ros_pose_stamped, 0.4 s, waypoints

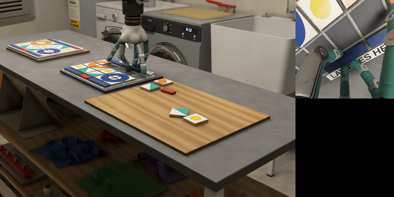R 702 2 32, 0 0 -100, 96 -30 0, 22, tips 0 -20 147, 102 -33 138, 11 15 147, -11 15 147, -101 -33 138. Base. Camera -452 -782 436, 79 49 -36, 53 -85 1
pose: {position: {x: 0.7019, y: 0.0019, z: 0.0321}, orientation: {x: -0.805, y: -0.593, z: -0.003, w: 0.001}}
gripper: {position: 0.0223}
thumb: {thumb_x: 0.0000, thumb_y: -0.0199, thumb_z: 0.1474}
index: {index_x: 0.1021, index_y: -0.0334, index_z: 0.1378}
middle: {middle_x: 0.0111, middle_y: 0.0150, middle_z: 0.1472}
ring: {ring_x: -0.0111, ring_y: 0.0153, ring_z: 0.1472}
little: {little_x: -0.1014, little_y: -0.0329, little_z: 0.1376}
base: {forward: 0.0000, left: 0.0000, turn_left: 0.000}

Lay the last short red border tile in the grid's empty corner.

pose: {position: {x: 0.7017, y: 0.0019, z: 0.0322}, orientation: {x: -0.805, y: -0.593, z: -0.003, w: 0.001}}
gripper: {position: 0.0293}
thumb: {thumb_x: 0.0000, thumb_y: -0.0229, thumb_z: 0.1474}
index: {index_x: 0.1086, index_y: -0.0349, index_z: 0.1328}
middle: {middle_x: 0.0133, middle_y: 0.0181, middle_z: 0.1472}
ring: {ring_x: -0.0135, ring_y: 0.0178, ring_z: 0.1472}
little: {little_x: -0.1079, little_y: -0.0354, little_z: 0.1331}
